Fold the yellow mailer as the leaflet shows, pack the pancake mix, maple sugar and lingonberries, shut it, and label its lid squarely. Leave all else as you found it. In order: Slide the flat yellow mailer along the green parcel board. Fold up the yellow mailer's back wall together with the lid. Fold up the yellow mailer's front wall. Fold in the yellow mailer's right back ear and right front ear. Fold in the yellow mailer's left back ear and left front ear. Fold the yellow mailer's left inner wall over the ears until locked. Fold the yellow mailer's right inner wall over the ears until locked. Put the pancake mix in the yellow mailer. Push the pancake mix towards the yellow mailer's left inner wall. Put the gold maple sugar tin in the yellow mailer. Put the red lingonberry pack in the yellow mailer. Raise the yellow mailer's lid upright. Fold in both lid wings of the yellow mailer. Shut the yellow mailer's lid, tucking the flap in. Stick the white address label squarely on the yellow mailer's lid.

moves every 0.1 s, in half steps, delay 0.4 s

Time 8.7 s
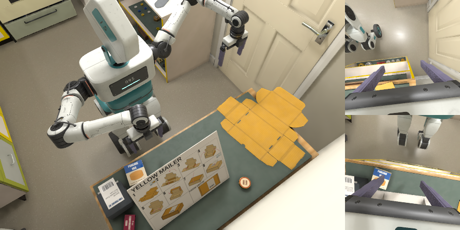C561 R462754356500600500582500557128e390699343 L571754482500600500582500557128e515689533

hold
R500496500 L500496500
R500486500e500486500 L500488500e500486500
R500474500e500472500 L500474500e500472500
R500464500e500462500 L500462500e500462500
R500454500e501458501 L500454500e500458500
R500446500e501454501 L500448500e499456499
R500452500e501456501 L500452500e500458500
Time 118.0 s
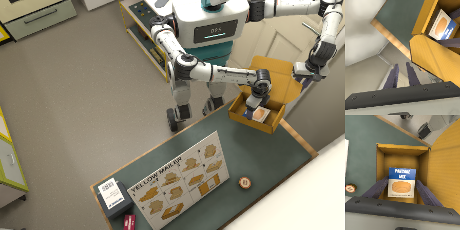C561 R591753394517598498565490576098e506679405 L638738415500600500400500510027e667673485

B500500485
B500500484
B500500483
B500500483
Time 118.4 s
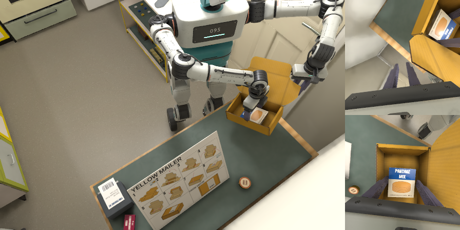C561 R588753392517598497567490574098e503679406 L635738412500600500401500513027e666673481

B500500484
B500500485
B500500486
B500500488
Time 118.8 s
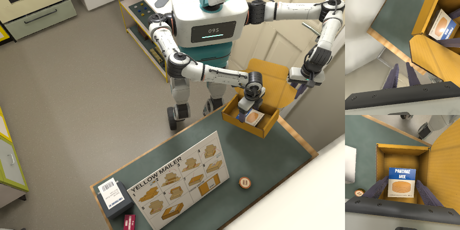C561 R583753389517598496570490570098e498679407 L631738407500600500402500518027e665673474

B500500490
B500500492
B500500495
hold
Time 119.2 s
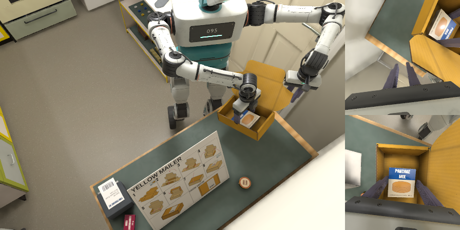C561 R577753387517598496574490567098e493679409 L626738403500600500403500522027e663673468

B500500499
B500500497
B500500494
L498500499 B500500492
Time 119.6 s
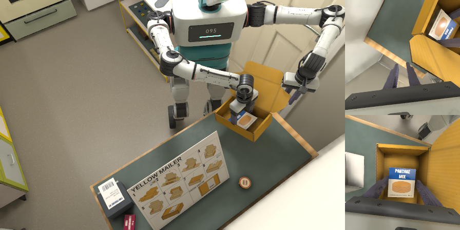C561 R574753386517598495575490565098e491679410 L624738400500600500403500525027e662673465

B500500490
B500500488
B500500486
B500500485
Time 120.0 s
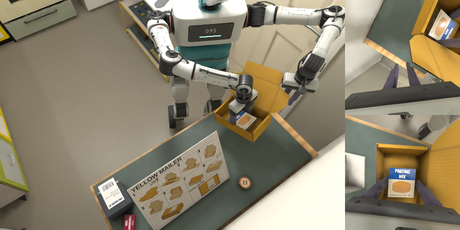C561 R573753386517598495576490564098e490679410 L623738399500600500403500526027e662673464

B500500484
B500500483
B500500483
B500500484
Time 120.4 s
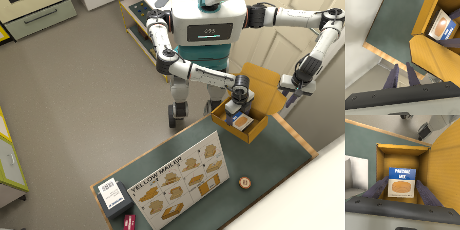C561 R569753384516598494578490562098e487679412 L619738396500600500404500529027e661673459

B500500485
B500500487
B500500488
B500500490
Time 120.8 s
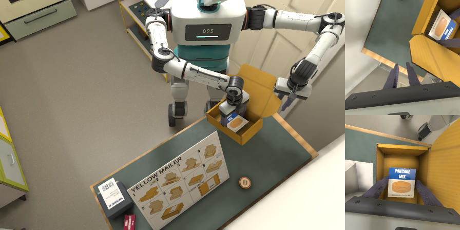C561 R563753382516598494581490558098e482679414 L613738392500600500406500534027e658673452

B500500492
B500500495
hold
B500500499
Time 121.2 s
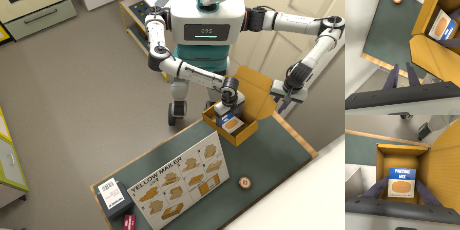C561 R558753381516598493584490554098e479679417 L609738389500600500407500538027e656673447

B500500497
B500500494
B500500492
B500500490
